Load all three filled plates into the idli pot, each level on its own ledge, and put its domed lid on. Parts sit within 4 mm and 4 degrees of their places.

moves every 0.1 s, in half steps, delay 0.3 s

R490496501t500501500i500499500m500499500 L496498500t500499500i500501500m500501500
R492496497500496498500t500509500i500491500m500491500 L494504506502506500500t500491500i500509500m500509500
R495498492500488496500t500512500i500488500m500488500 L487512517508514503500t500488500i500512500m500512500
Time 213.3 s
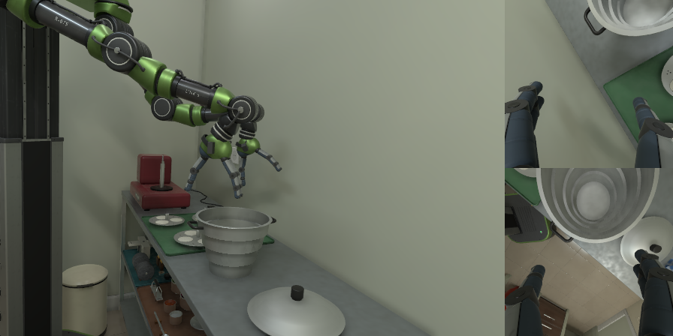C508 R476547477500600500597500476126t500425646i512574647m488574647e412460481 L511546558547588489415548521126t500575645i512426647m488426647e415490582

R499500480501474492500t500511499i500489499m500489499 L475524536514530507500t500489500i500511500m500511500
R504500468499458490500t500510499i500490499m500490499 L462538555521546512500t500489500i500511500m500511500
R507498458499444488500t500511500i500489500m500489500 L449548572527560518500t500489500i500511500m500511500
R507494454499432488500t500512500i500488500m500488500 L438550584529568520500t500489500i500511500m500511500
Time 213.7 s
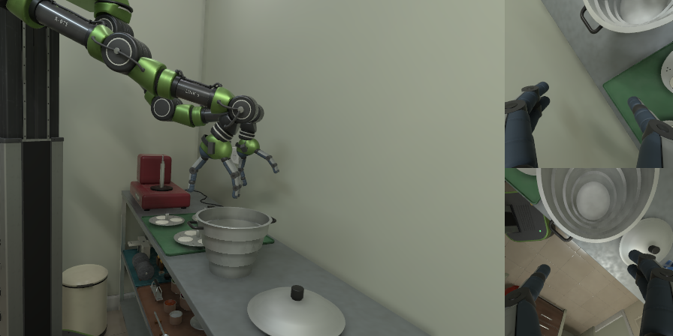C508 R476547476501600500598499480111t500435646i512563647m488563647e412460481 L510547560545588488416547526112t500565646i512436647m488436647e415490582

R506490450499426490500t500512500i500488500m500488500 L427546595528572524500t500489500i500511500m500511500
R504484448499424492500t500512500i500488500m500488500 L421540599526574526500t500489500i500511500m500511500
R500476446498424496500t500512500i500488500m500488500 L414530602524572526500t500489500i500511500m500511500
R496472446498424500500t500504500i500497500m500497500 L412520604520568526500t500489500i500511500m500511500
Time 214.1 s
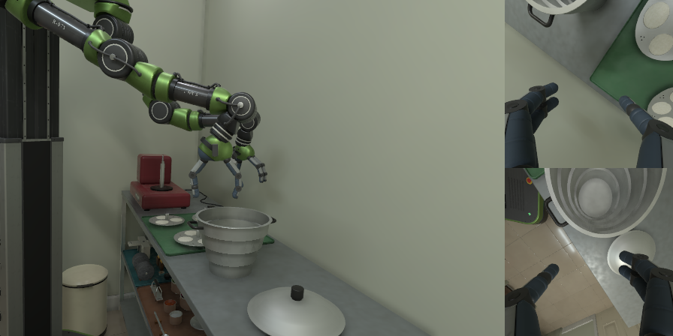C508 R479547469507600502599492512084t500449645i512550647m488550647e410464480 L501556572532594488427533559086t500552646i512449647m488449647e412493585

R492464445498424502500t500514498i500489499m500489499 L410510606516564523500t500497500i500502500m500502500
R488458443498424504500t500503500i500497500m500497500 L408504606513560521500t500491498i500507499m500507499
R480450440498424506500t500514498i500489499m500489499 L406498604509554517500t500496500i500504500m500504500
R474442438499422508500t500497501i500501501m500501501 L406492604507550515500t500496500i500505500m500505500
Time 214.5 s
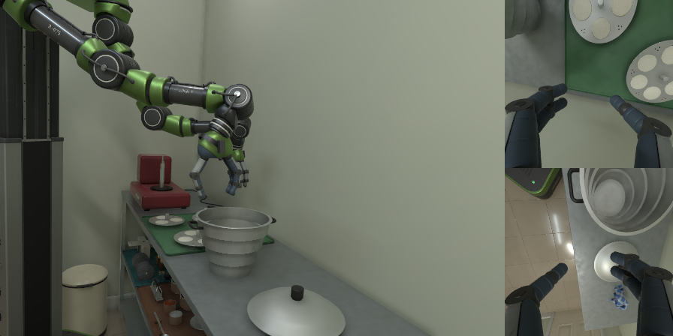C508 R480543460508600505584490554062t500460645i512539647m488539647e405472479 L487561589514599491454514588060t500539646i512462647m488462647e403500590

R465436435499422508500i500502500m500502500 L404486601505546510500t500492499i500506499m500506499
R459432433501424508500 L403482599503544508500t500482495i500514497m500514497
R453428434502424504500i500502500m500502500 L399480597500542506500t500501500i500501500m500501500
R449424434504424502500 L397480595498540504500i500496501m500496501
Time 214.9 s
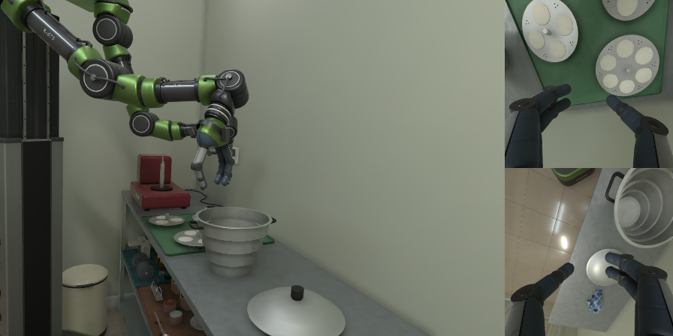C508 R477535450502600507552493585048t500468645i512533647m488533647e400478477 L472561607501600494483507598050t500534645i512467647m488467647e389507595

R448428440504426498500 L397482589498536500500
R452434444502430496500 L400484583496532498500
R459446455502442494500 L413486568496526496500
R470460468500456494500 L432490551496520498500
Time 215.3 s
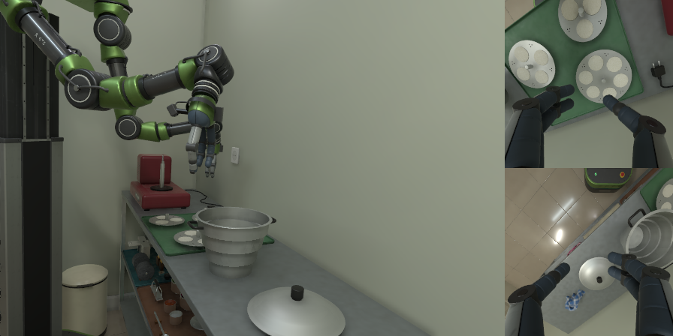C508 R470523439497600508511492599055t500463646i512535647m488535647e393486473 L455557624497600493508507599044t500531645i512470646m488470646e373512599

R481476481500474496500 L458494531498512498500
L479498515
R496496496
hold
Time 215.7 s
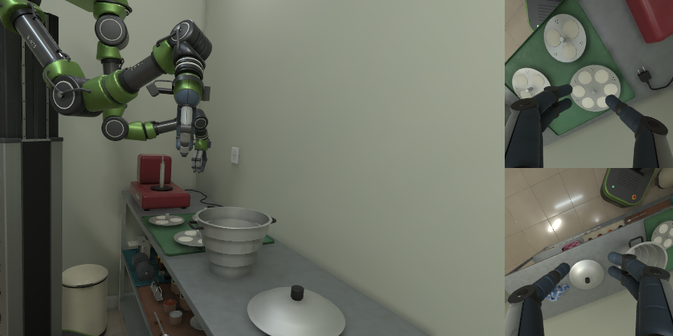C508 R463514432497600508478491597055t500463646i512536647m488536647e386491470 L441555635498600491522509597048t500533645i512468646m488468646e358514598

hold
hold
hold
hold
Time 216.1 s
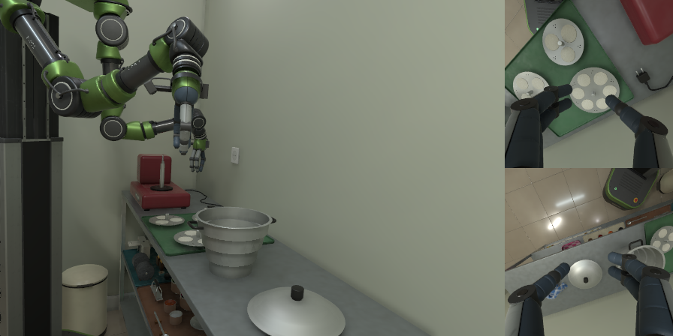C508 R463514431497600508475491596055t500463646i512536647m488536647e385491469 L440555636498600491524509597048t500533645i512468646m488468646e356514598

R496498502 L496498502
R496498502 L496498502
hold
hold
hold
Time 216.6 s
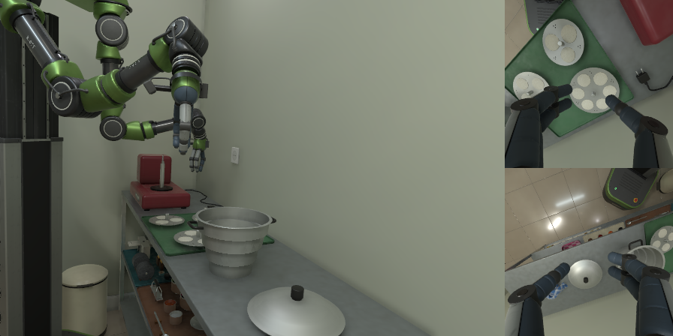C508 R463513431497600508475491596055t500463646i512536647m488536647e385491469 L440555636498600491524509597048t500533645i512468646m488468646e356514598

B501497503
B505490511
B510479522
B515468533
R501504488502498500500 B519458542
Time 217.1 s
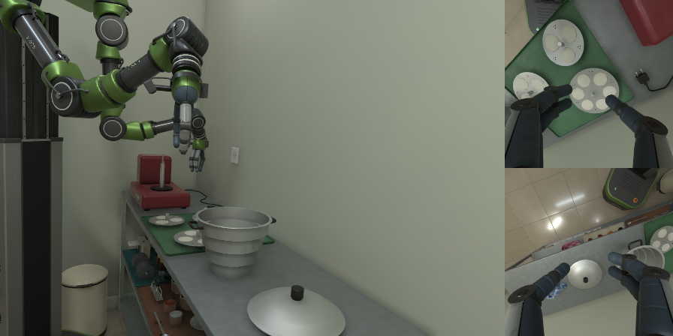C508 R463513431497600508475492596055t500463646i512536647m488536647e385492469 L439555637498600491523509597048t500533645i512468646m488468646e356514598

B524450550
B528444557
R498498500 B530440562
B531438564
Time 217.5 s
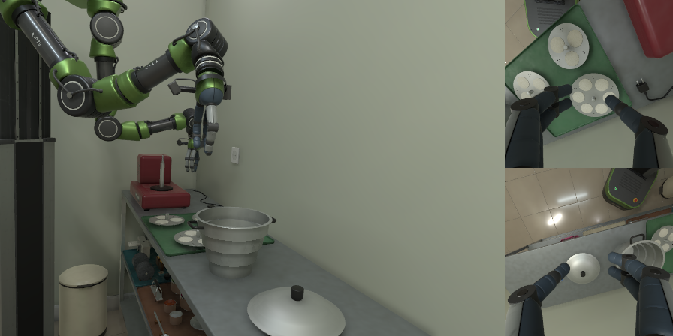C508 R477513431496600508465491593055t500463646i512536647m488536647e394491462 L433555633499600491513509599048t500533645i512468646m488468646e354514588

B531438565
B530440563
B528444559
B525449553
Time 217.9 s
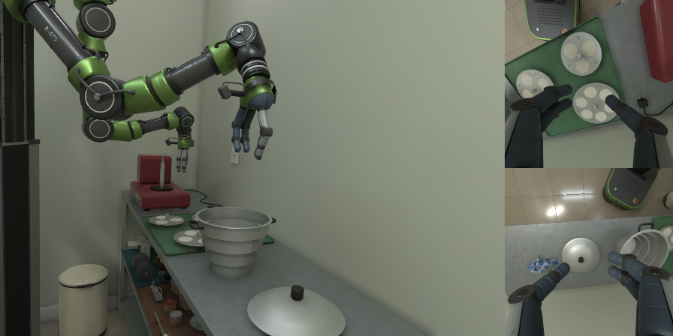C508 R503513433495600508448491585055t500463646i512536647m488536647e415491450 L424555624500600491496509599048t500533645i512468646m488468646e354514567

B522456546
B517464538
L495500504 B512474527
B507485516
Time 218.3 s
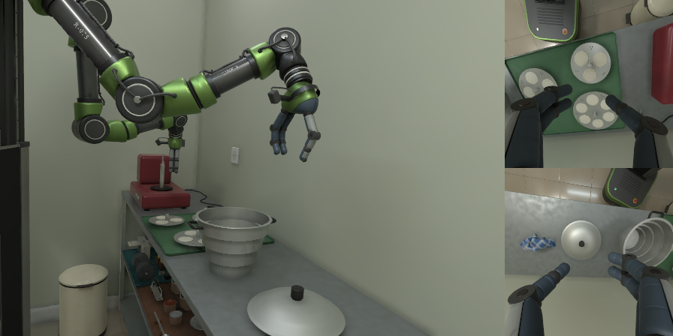C508 R526514440494600507435491576055t500463646i512536647m488536647e436491442 L416555615502600491479509597048t500533645i512468646m488468646e357514547

hold
hold
hold
hold
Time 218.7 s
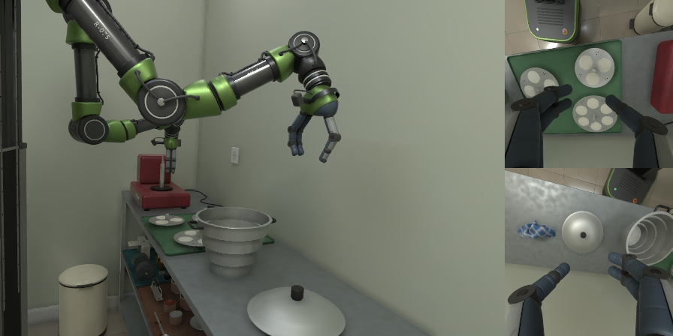C508 R535514444493600506430491571055t500463646i512536647m488536647e448492440 L413555611502600491473509596048t500533645i512468646m488468646e359514537

hold
hold
hold
hold
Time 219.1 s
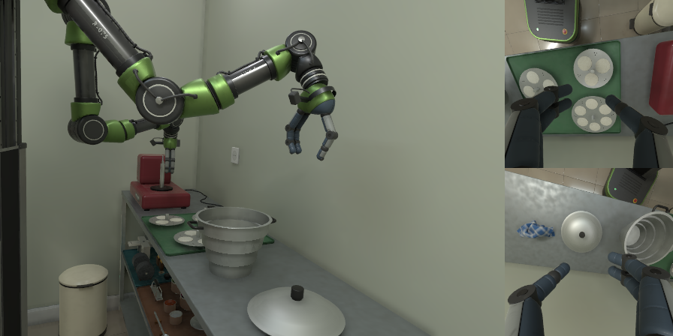C508 R534513446494600506430491571055t500463646i512536647m488536647e448492440 L412555612503600491473509596048t500533645i512468646m488468646e359514537

hold
hold
R497500501 L497502501
R498508499e502508501 L498508499e503510502
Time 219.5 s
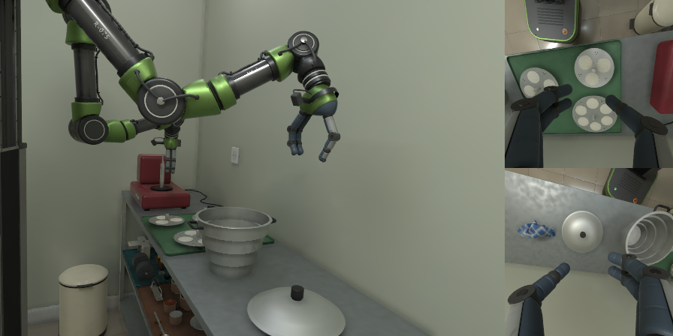C508 R535513445493600506430491571055t500463646i512536647m488536647e448491440 L413555612502600491473509596048t500533645i512468646m488468646e359514537

R499522497e502522501 L499522497e503524502
R498538499e502538501 L499538497e503540502
R498552499e500548500 L498552499e502550501
R498564499e497554501 L497564501e500554500
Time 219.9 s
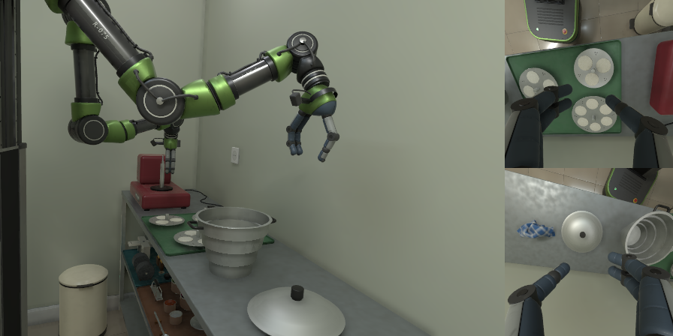C508 R534514445494600506430491571055t500463646i512536647m488536647e448492440 L413556612502600491473509596048t500533645i512468646m488468646e359514537

R498562499e498556499 L497562501e502554501
R497558498e500554500 L498558499e502554501
R497552498e502552501 L498552499e502554501
R497552498e502552501 L498552499e502554501
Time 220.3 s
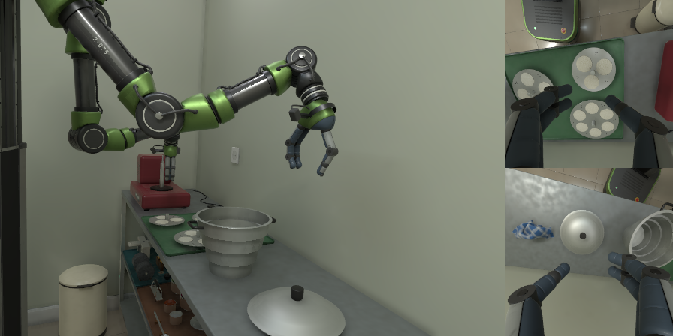C508 R534523445493600506430491571055t500463646i512536647m488536647e448499440 L413565612502600491473509596048t500533645i512468646m488468646e359522537

R498552499e502552501 L498552499e502554501
R497550501e502552501 L498550499e503554502
R497552501e502552501 L498552499e503554502
R497552501e502552501 L498552499e503554502
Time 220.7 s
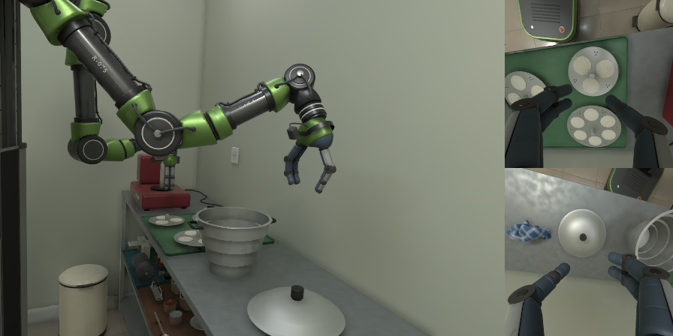C508 R534533445493600506430491571055t500463646i512536647m488536647e447509439 L413575612502600491473509596048t500533645i512468646m488468646e359531537

R498552499e502552501 L498554499e502554501
R498552499e503552499 L498552499e502554501
R498548499e504550501 L498548499e503554502
R498540499e506548502 L498538499e504554505
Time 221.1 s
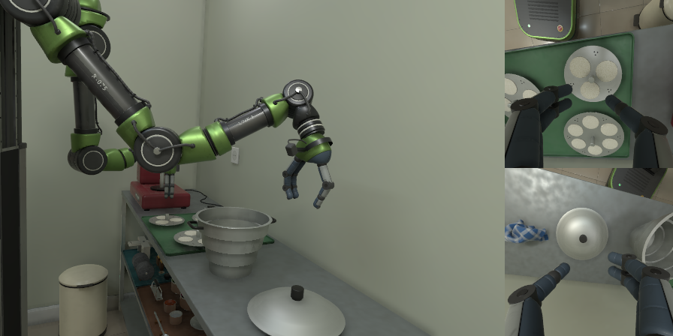C508 R534542445493600506430491571055t500463646i512536647m488536647e447518440 L413584612502600491473509596048t500533645i512468646m488468646e359540537

R498524499e506534502 L497524501e504538505
hold
hold
L498500499
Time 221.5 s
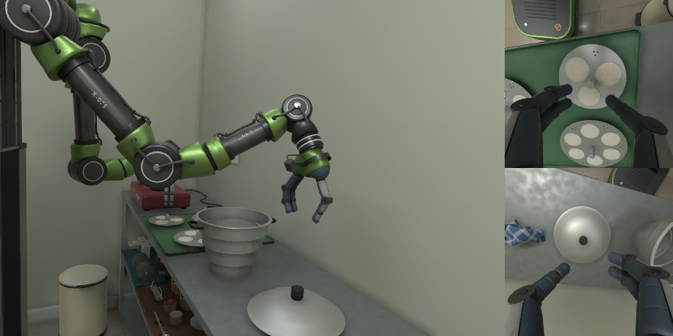C508 R534550445493600506430491571055t500463646i512536647m488536647e447527440 L413592612502600491473509596048t500533645i512468646m488468646e359549537

hold
hold
hold
L498514499t500495500i500505500m500505500
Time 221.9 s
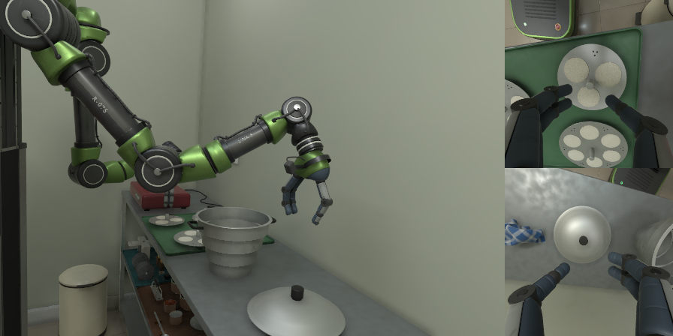C508 R534551445494600506430491571055t500463646i512536647m488536647e448529440 L413592612502600491473509596048t500533645i512468646m488468646e359552537

L497530498
L495554497i500505500m500505500
L495568497t500495500i500505500m500505500
L497566498i500505500m500505500
L497554498t500496500i500505500m500505500
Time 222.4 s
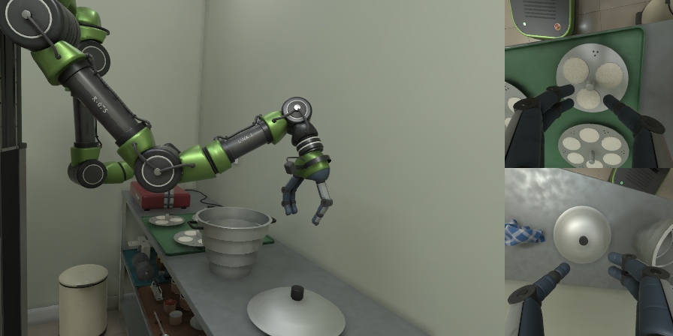C508 R534551445493600506430491571055t500463646i512536647m488536647e448529440 L413595612502600491473509596041t500529645i512472646m488472646e359552537

L498532499t500496500i500505500m500505500
Lt500496500i500505500m500505500
Lt500496500i500505500m500505500
Lt500496500i500505500m500505500
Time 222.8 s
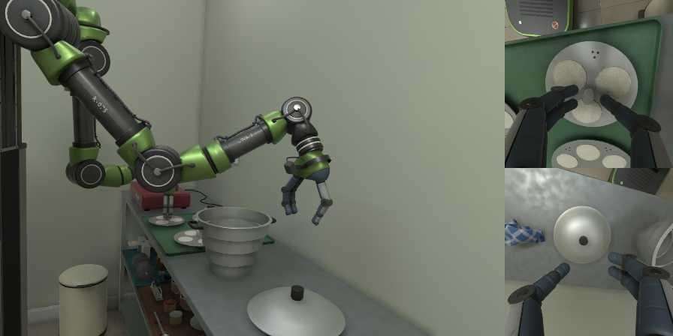C508 R534551445493600506430491571055t500463646i512536647m488536647e448529440 L413606612502600491473509596030t500524645i512477646m488477646e358552536

Lt500496500i500505500m500505500
Lt500496500i500505500m500505500
Lt500496500i500505500m500505500
Lt500496500i500505500m500505500
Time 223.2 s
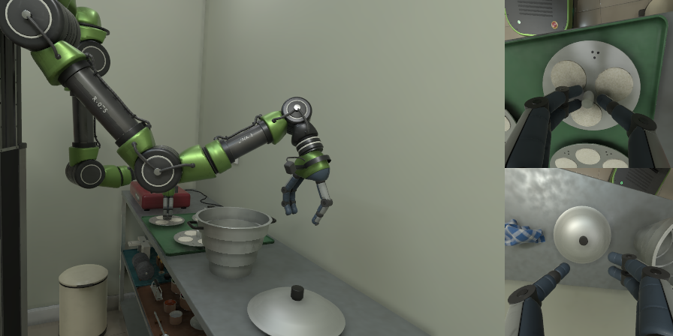C508 R534551445493600506430491571055t500463646i512536647m488536647e448529440 L413607611502600491473509596019t500520645i512483646m488483646e358552535

Lt500496500i500505500m500505500
Lt500496500i500505500m500505500
Lt500499500i500501500m500501500
Lt500496498i500503498m500503498
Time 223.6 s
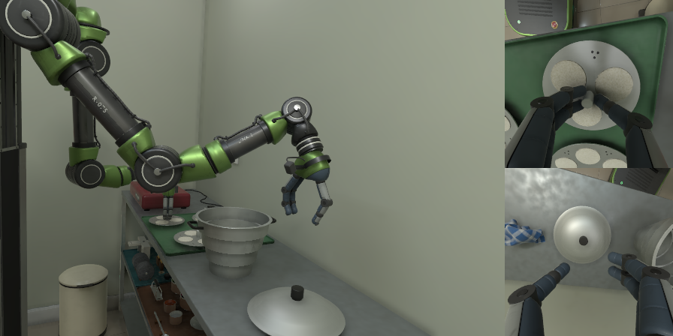C508 R534551445493600506430491571055t500463646i512536647m488536647e448529440 L413607612502600491473509596009t500515645i512489647m488489647e358552535

Lt500492496i500506497m500506497
Lt500489495i500508496m500508496
Lt500490496m500507497
hold
Li500508497
hold
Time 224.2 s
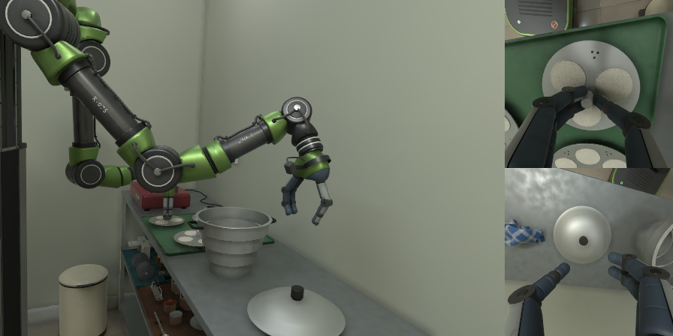C508 R534551445493600506430491571055t500463646i512536647m488536647e448529440 L413607612502600491473509596006t500513645i512490646m488491646e358552535

L498492499
L498480499
L503464492502502501500
L513452480502506501500
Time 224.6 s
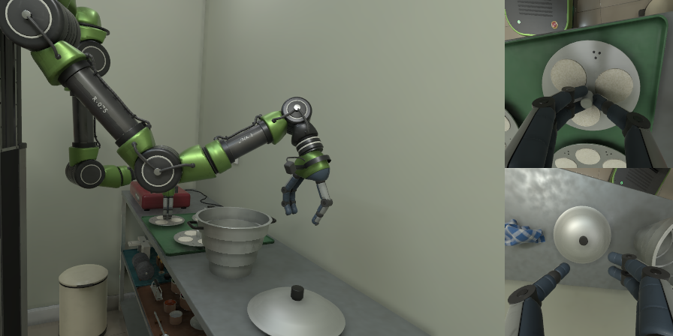C508 R534551445493600506430491571055t500463646i512536647m488536647e448529440 L413607611502600491473509596005t500513645i512490646m488491646e358552535

L529440457500512500500
L550434432500516500500
L563430412500522500500
L572430404500526500500
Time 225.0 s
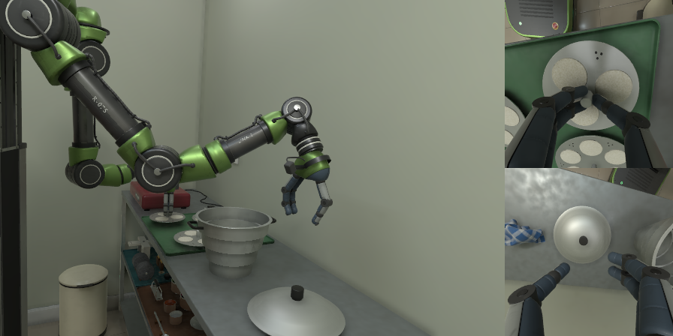C508 R534551445493600506430491571055t500463646i512536647m488536647e448529440 L414601610502600492474508596004t500512644i512490646m488492646e358552535

L575430399498530499500
L575432399498532499500
L575430399498534499500
L575430399498538499500
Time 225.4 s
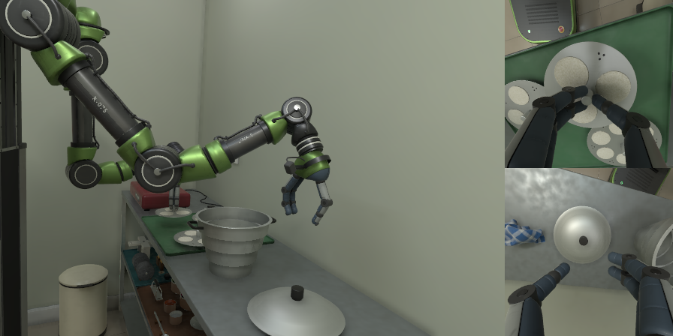C508 R534551445493600506430491571055t500463646i512536647m488536647e448529440 L424590596500600492487508599004t500512644i512490646m488492646e357552534

L575428399498540499500
L577428400498540499500
L577428400498540499500
L577428400498542499500
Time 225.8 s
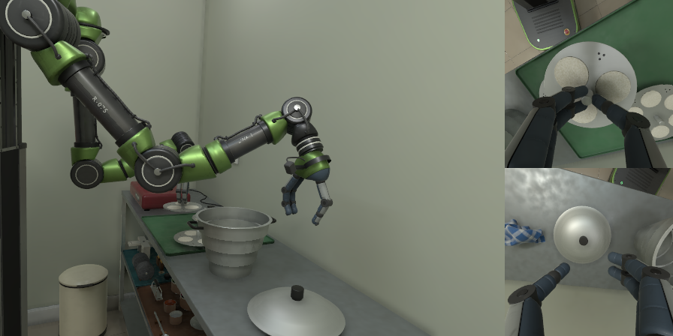C508 R534551445493600506430491571055t500463646i512536647m488536647e448529440 L437579579499600492507508599004t500512644i512490646m488492646e360552536

L576430397498542499500t500492497i500509496
L577436395498542499500
L578446394498540499500
L581458390498540499500
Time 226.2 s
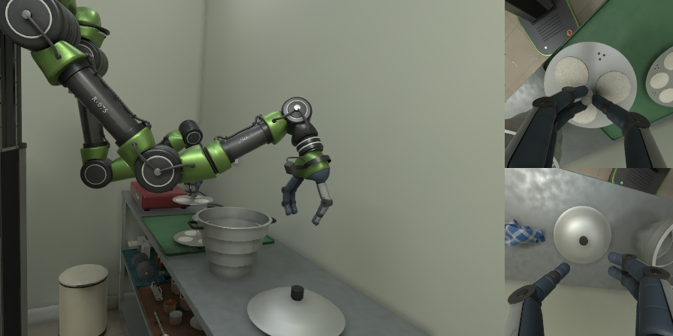C508 R534551445493600506430491571055t500463646i512536647m488536647e448529440 L450567562497600493531508595004t500512644i512490646m488492646e369551537

L582470389498538499500
L584480385500536500500
L584490385500534500500
L586496386498532499500
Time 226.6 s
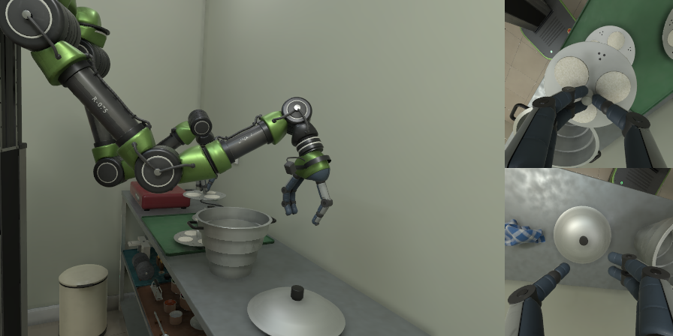C508 R534551445493600506430491571055t500463646i512536647m488536647e448529440 L464558544496600493552508585004t500512644i512490646m488492646e382548535

L582502389498528499500
L579506392498526499500
L569506404498520499500
L554506426498514499500
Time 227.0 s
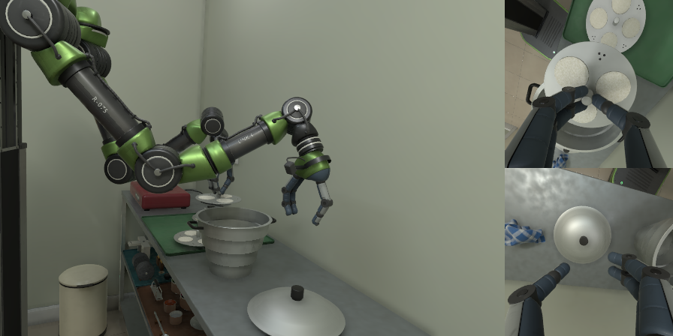C508 R534551445493600506430491571055t500463646i512536647m488536647e448529440 L478557524494600495568508573004t500512644i512491646m488492646e394544529

L537504452498508499500
hold
L504498493
L497498501499500497500
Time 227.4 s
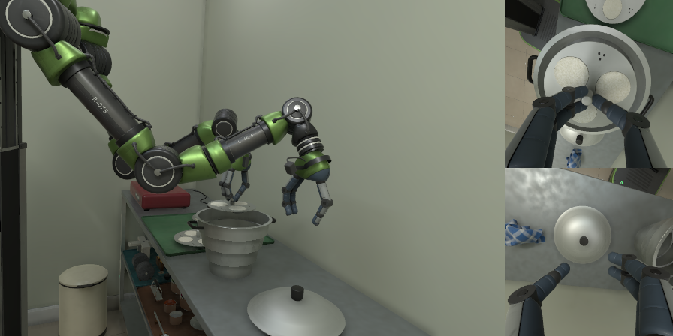C508 R534551444493600506430491571055t500463646i512536647m488536647e448529440 L490558508493600495576509565004t500512644i512491646m488492646e404538522

hold
hold
hold
hold
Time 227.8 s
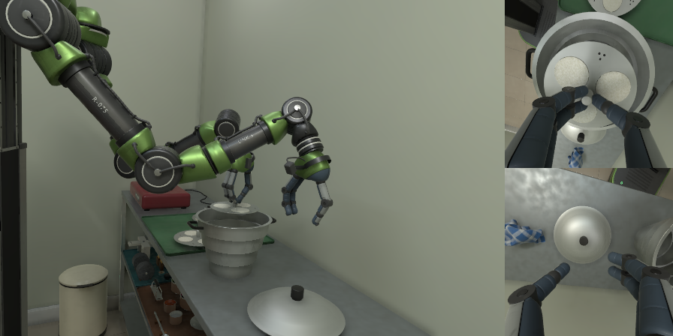C508 R534551445493600506430491571055t500463646i512536647m488536647e448529440 L491559506494600495577508564004t500512644i512491646m488492646e406537520

L498496503
hold
L498496503
L498498503
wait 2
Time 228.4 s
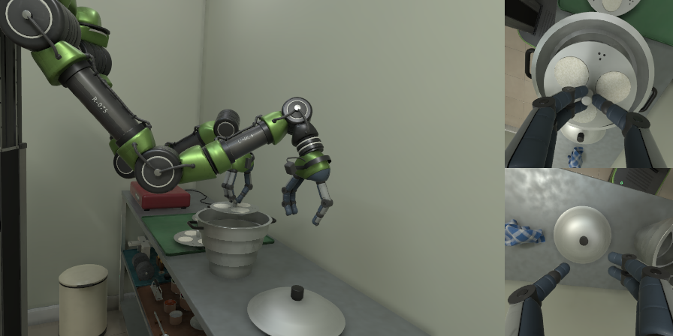C508 R534551445493600506430491571055t500463646i512536647m488536647e448529440 L491559507494600495577508564004t500512644i512491646m488492646e405537521

hold
L497514501
L494532501
L494562501
L496584502
L496602502
L497608501
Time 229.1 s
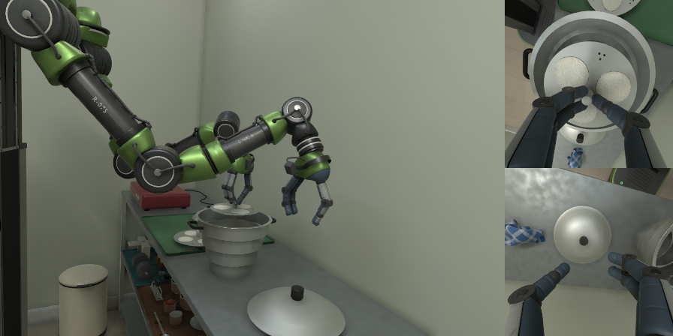C508 R534551445493600506430491571055t500463646i512536647m488536647e448529440 L491561507494600495576508564004t500512644i512491646m488492646e405538521

L497612501
L497608501
L497594501
L496574502
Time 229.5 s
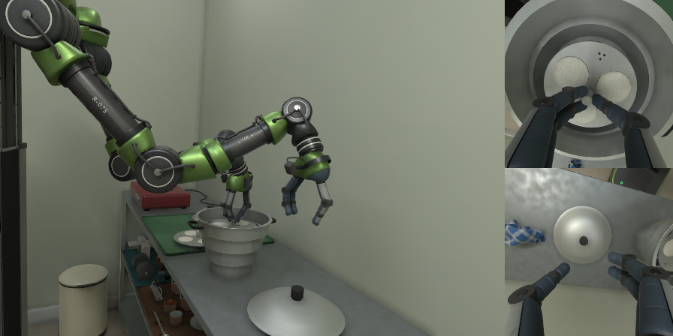C508 R534551445493600506430491571055t500463646i512536647m488536647e448529440 L491577507494600495576508564004t500512644i512491646m488492646e400540522

L497552501
L497536501
L497520501
hold
